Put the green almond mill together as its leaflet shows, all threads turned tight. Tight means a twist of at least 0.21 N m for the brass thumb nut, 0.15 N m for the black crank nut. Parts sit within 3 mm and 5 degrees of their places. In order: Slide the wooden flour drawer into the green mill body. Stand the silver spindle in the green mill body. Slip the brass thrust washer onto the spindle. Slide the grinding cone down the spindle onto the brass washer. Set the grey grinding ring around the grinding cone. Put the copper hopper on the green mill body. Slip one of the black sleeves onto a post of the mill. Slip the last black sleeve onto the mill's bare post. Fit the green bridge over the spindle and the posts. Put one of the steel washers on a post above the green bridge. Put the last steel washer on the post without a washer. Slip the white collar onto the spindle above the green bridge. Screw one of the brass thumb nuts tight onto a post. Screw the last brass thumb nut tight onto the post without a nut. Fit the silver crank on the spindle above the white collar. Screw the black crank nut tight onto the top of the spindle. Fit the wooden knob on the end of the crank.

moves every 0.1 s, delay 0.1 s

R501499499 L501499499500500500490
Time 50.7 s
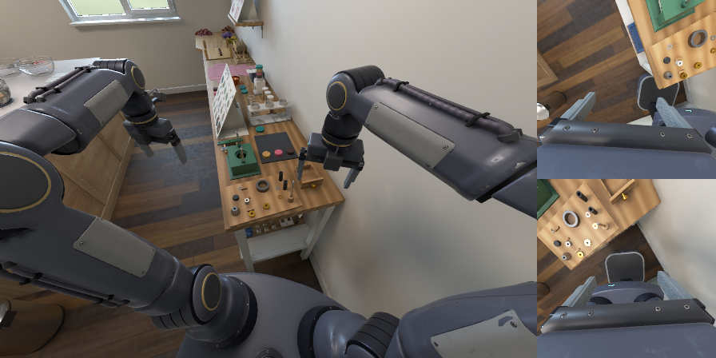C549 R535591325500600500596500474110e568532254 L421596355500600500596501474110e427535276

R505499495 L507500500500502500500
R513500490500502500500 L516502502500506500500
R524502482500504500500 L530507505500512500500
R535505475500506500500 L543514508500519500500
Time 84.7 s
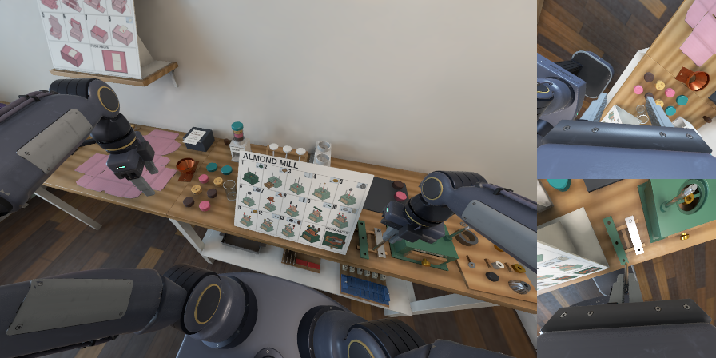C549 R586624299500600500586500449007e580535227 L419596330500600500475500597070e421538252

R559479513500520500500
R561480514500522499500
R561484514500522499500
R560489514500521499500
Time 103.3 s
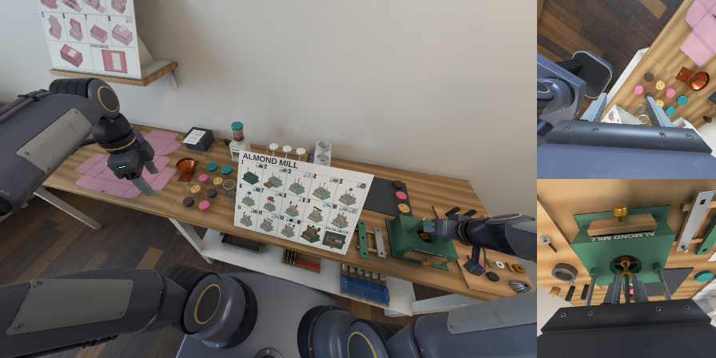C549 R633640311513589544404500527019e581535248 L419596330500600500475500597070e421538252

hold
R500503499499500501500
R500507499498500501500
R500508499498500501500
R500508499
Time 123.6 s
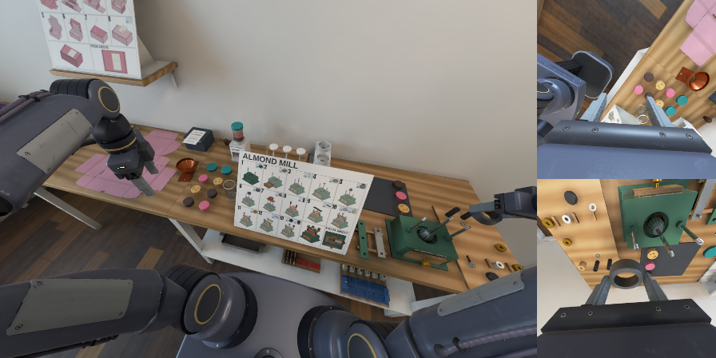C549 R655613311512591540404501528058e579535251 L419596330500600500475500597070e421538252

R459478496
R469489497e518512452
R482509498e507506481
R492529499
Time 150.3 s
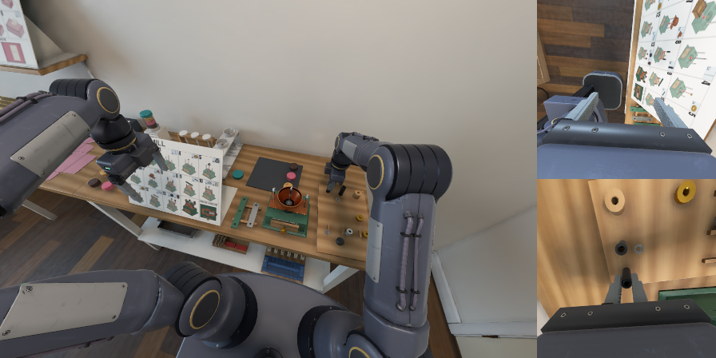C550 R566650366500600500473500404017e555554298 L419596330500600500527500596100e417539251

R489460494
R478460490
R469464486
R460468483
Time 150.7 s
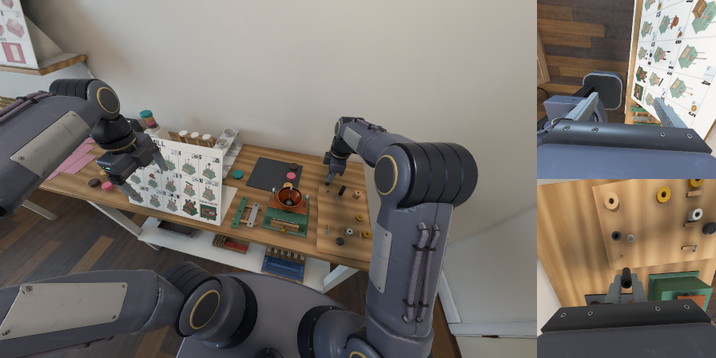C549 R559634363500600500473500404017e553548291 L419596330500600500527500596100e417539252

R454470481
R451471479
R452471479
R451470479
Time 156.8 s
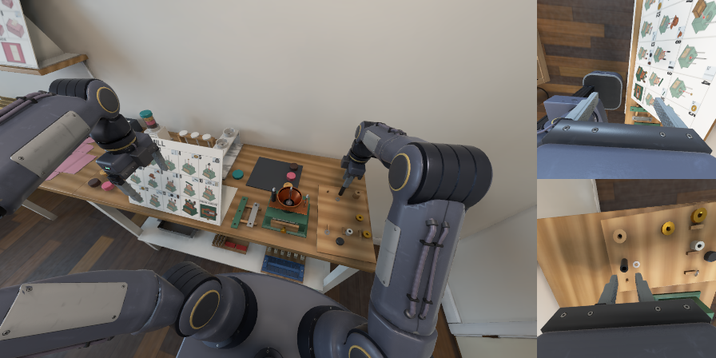C550 R578640362499600499473499404031e561550293 L419596330500600500527500596100e417539252

L500499499
hold
hold
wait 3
R500509499
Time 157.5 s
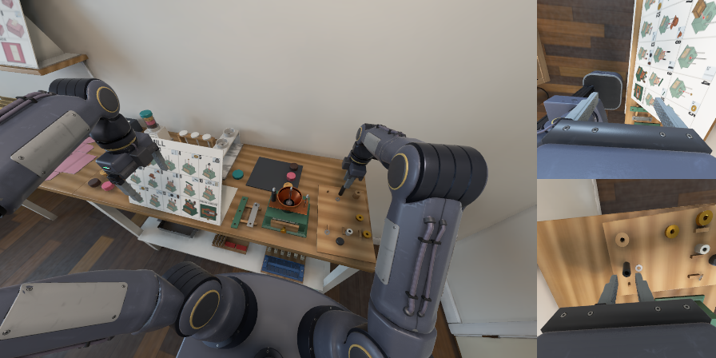C549 R580642363500600500473500404031e561551294 L419596330500600500527500596100e417539252

R500520499
R500526498
R501523499
R501514499
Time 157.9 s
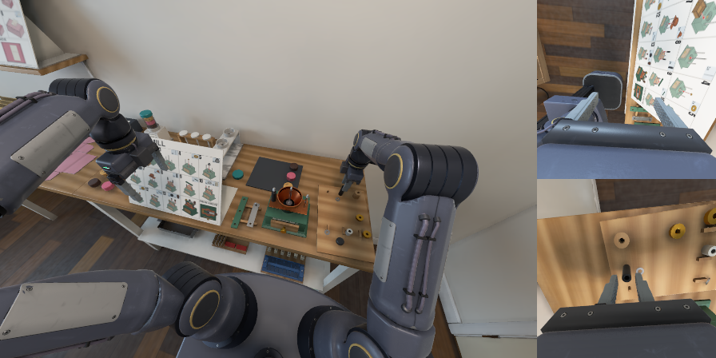C550 R580649363500600500473500404031e562553296 L419596330500600500527500596100e417539252

R500504499
hold
R500499499501500500469
hold
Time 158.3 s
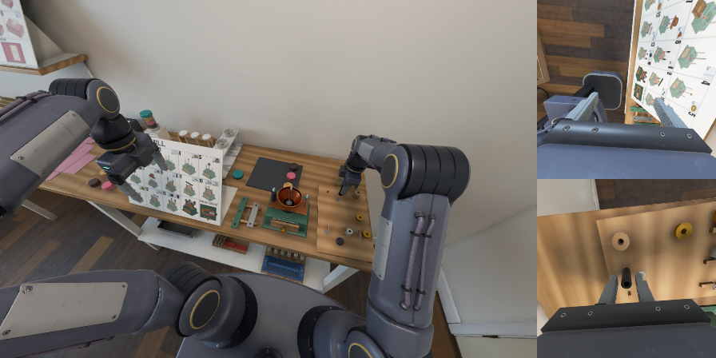C549 R580653363500600500473500404031e562554298 L419596330500600500527500596100e417539252

hold
hold
hold
hold
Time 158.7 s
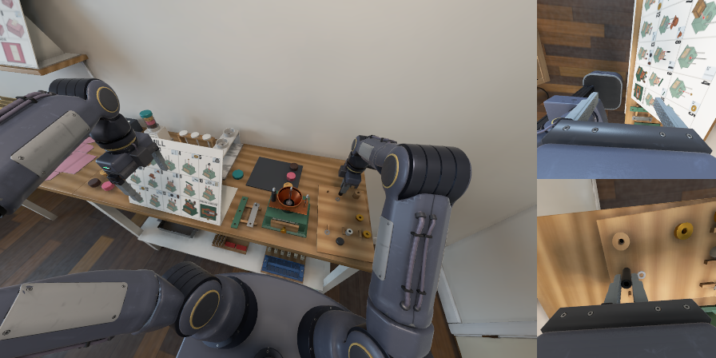C549 R580653363500600500474500404017e562554297 L419596330500600500527500596100e417539252

hold
hold
R500488499
R499476498
R493464495
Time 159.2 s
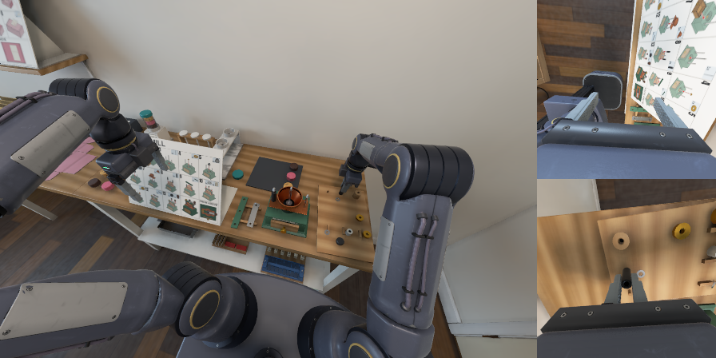C550 R580650363500600501473500404017e562554297 L419596330500600500527500596100e417539252

R486458490
R477458484
R468461479
R461465475
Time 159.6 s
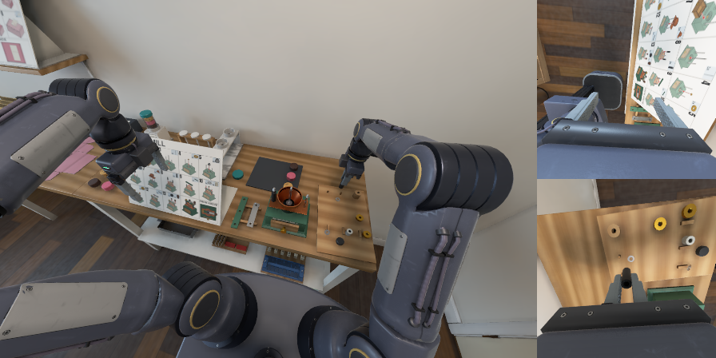C549 R572633358500600501473501404017e559546288 L419596330500600500527500596100e417539252

R457465472
R455466471499500500500
R454465471
R455467472
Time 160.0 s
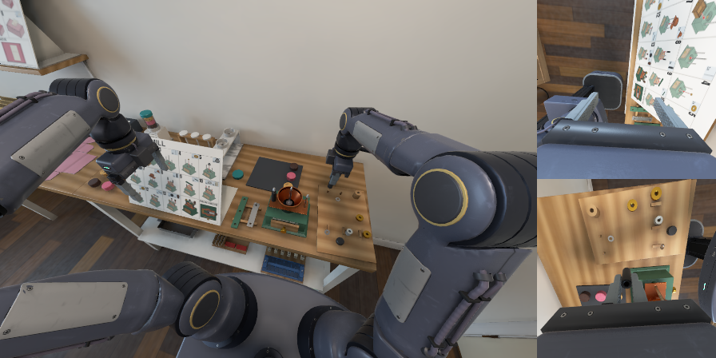C549 R557621349500600501473501404017e554537274 L419596330500600500527500596100e418539252

R457470472
R464481476
R470492480
R481503487
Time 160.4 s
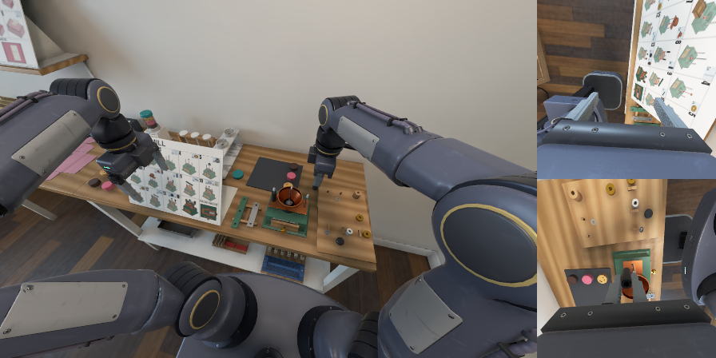C549 R537609338500600500473500404017e551533263 L419596330500600500527500596100e418539252

R491510493
R498509497
hold
hold
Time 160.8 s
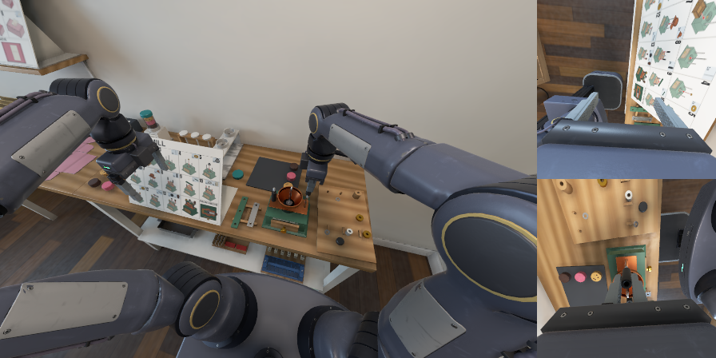C549 R533612335500600500474500404017e549533262 L419596330500600500527500596100e418539252

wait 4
R501503499
R501507499501500500500
R501510499
R501513499
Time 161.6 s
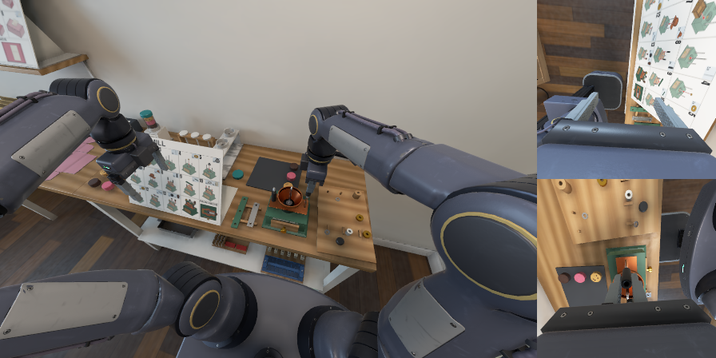C549 R533613336500600500474500404017e549533262 L419596330500600500527500596100e418539252

R501521499
R500527499
R500530499
R501530499
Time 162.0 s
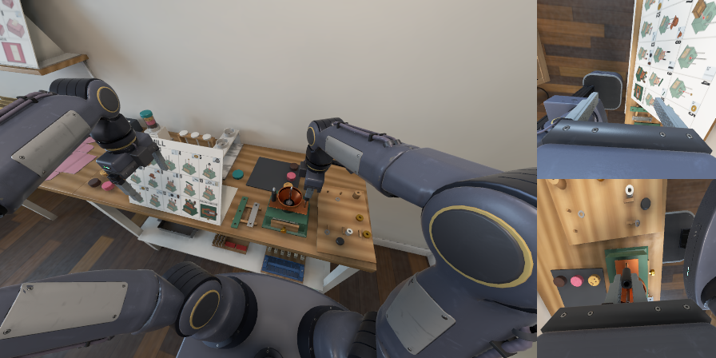C549 R533621336500600501474501404017e548533264 L419596330500600500527500596100e418539252

R501523499
R500515499
hold
R501501499
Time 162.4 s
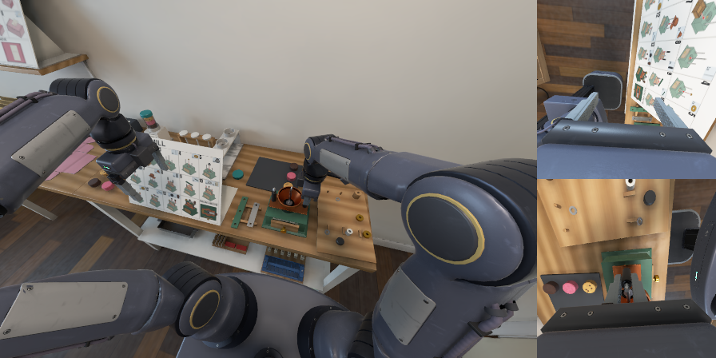C549 R533632336500600501474501404017e546535268 L419596330500600500527500596100e418539252

R501500499
hold
R501500499500500500511
hold
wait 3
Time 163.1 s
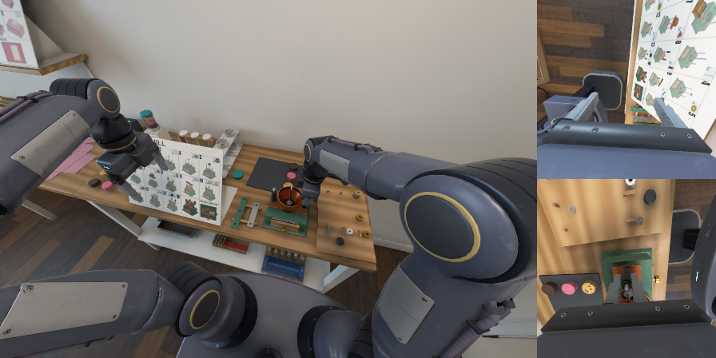C549 R533632336500600501474500404017e546535268 L419596330500600500527500596100e418539252

hold
hold
hold
R500488499
R500475499
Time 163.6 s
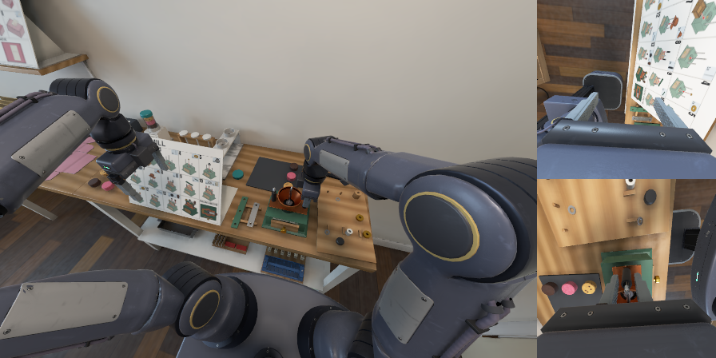C549 R533632336500600500474500404028e546535268 L419596330500600500527500596100e418539252

R500459498
R499451498500499500510
R494454498500497499500
R488466498500493498500
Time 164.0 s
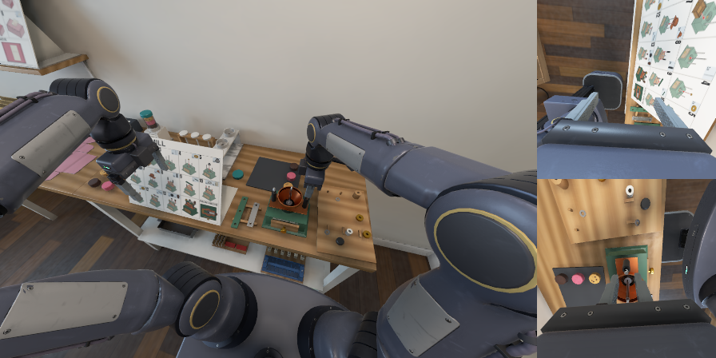C549 R533617336500600501474501403028e549533263 L419596330500600500527500596100e418539252

R477482499500487497500
R468496499499480495500
R461508498499472493500
R455514499501465491500
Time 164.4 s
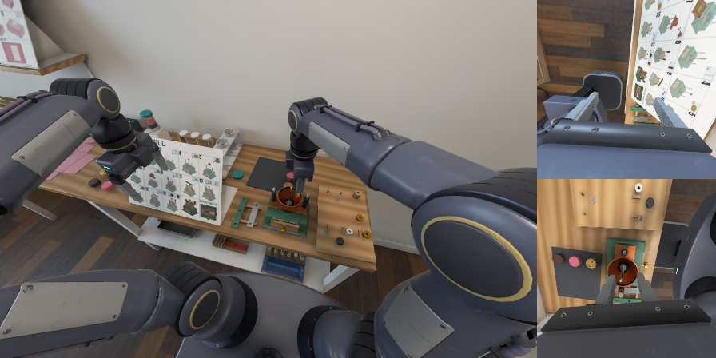C549 R524609336504600501492501400038e545533263 L419596330500600500527500596100e418539252

R454516499502462491500
R455518500503461491500
R456525501505461492500
R456532501506462493500
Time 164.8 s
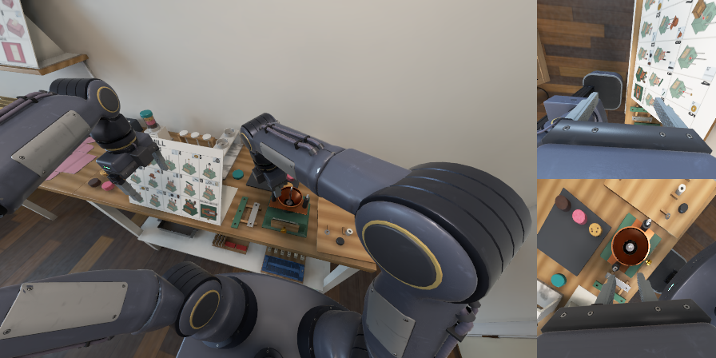C549 R502617337517598510550500414038e534536267 L419596330500600500527500596100e418539252

R458539501506464494500
R458544501506466495500
R460544501506470497500
R462541500506475498500
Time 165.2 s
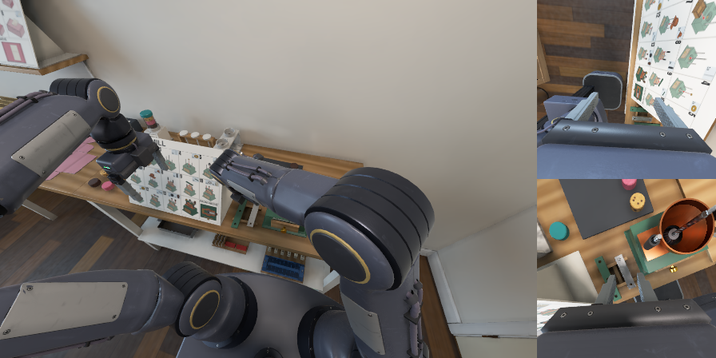C549 R487631338517595525583500445038e523541270 L420596330500600500527500596100e418539252

R468536500505480499500
R476529500503486499500
R485521500502492500500
R491516499
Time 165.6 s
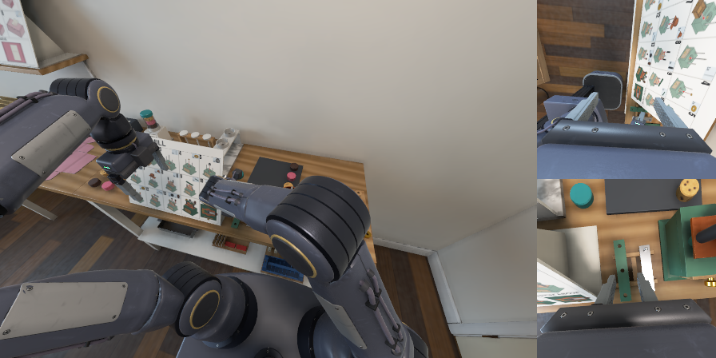C549 R472648338511593535596499474038e513548273 L420596330500600500527500596100e418539252

R497508499501499501500
hold
hold
R501499500500500500500
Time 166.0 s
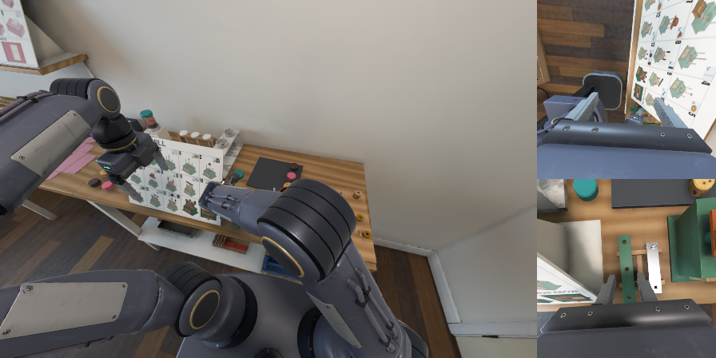C549 R470651338509593536597500475038e510550273 L420596330500600500527500596100e418539252

hold
R501499499
hold
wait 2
R501507499
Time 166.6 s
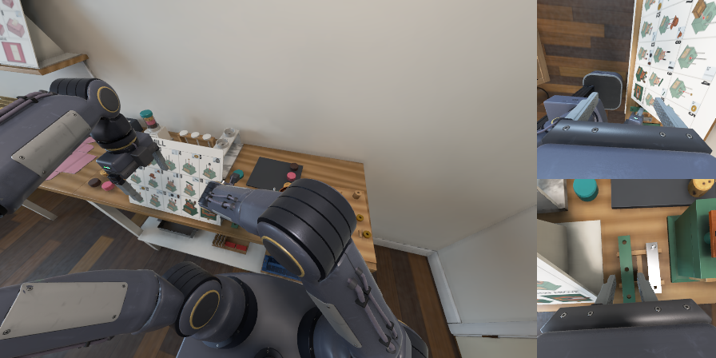C549 R470651339509593536597500475038e510550273 L420596330500600500527500596100e418539252

R502514499
R502518499
R501517499
R501510499
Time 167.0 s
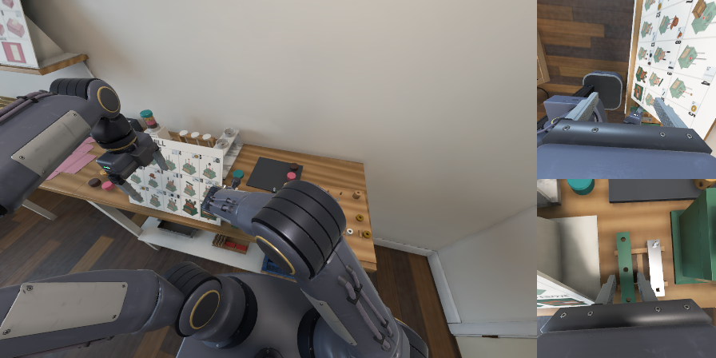C549 R471657338509593536597500475038e508552274 L420596330500600500527500596100e418539252

hold
hold
R500499499500500500462
hold
hold
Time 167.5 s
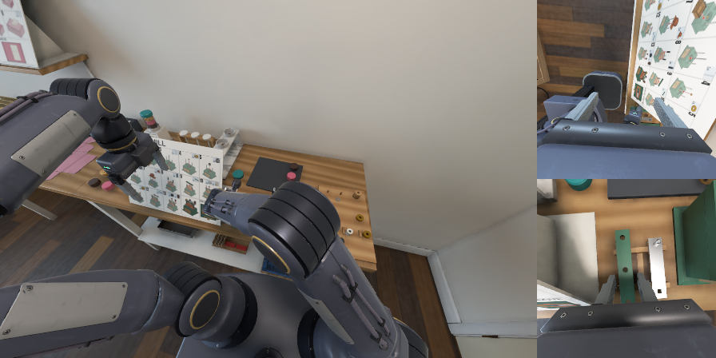C549 R471659339509593536597500475038e507553275 L420596330500600500527500596100e418539252

hold
hold
hold
hold
